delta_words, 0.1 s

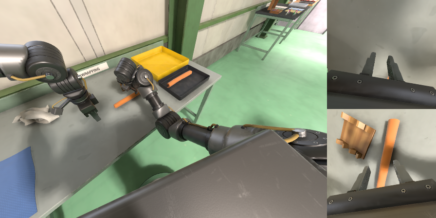R -193 440 496, -17 89 43, 88 34 -34, 57. L -326 437 299, 0 100 0, -67 0 75, 29. Base. Head -22 52. Camera 523, 0 79 62, 100 0 0

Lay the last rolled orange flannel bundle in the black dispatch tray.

R left 2 down 5 tipnear 7 cw 7 tipleft 1 close 3 L right 0 B500500500
